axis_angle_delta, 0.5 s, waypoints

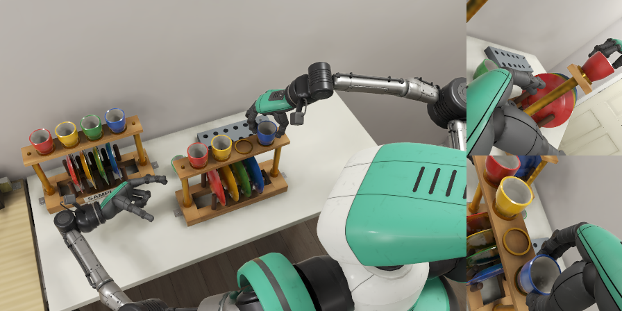R 480 6 1088, -1 -2 -100, 71 70 -2, 44, tips 15 17 124, 24 76 125, 7 76 125, -10 43 56, -22 42 51. L 463 319 982, -55 -83 0, -83 55 0, 96, tips 18 10 124, 24 -105 125, 6 -105 125, -10 -41 68, -22 -39 63. Base. Camera -152 387 1946, 55 -25 -80, -40 -92 2

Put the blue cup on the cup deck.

right position: 0.0 0.0 0.0; rotation: -0.66 0.75 0.00 0.1; gripper: 4.6; thumb: 0.0 -0.1 0.0; index: 0.0 0.1 0.0; middle: 0.0 0.1 0.0; ring: 0.0 0.0 0.0; little: 0.1 -0.1 0.1
left position: 1.0 -0.7 0.5; rotation: 0.70 -0.54 -0.46 9.6; gripper: 8.6; thumb: -0.3 -0.6 0.1; index: 0.0 0.8 0.0; middle: 0.0 1.0 0.0; ring: 0.0 0.0 -0.1; little: 0.1 0.0 -0.3
base: 0.0 0.0 0.0
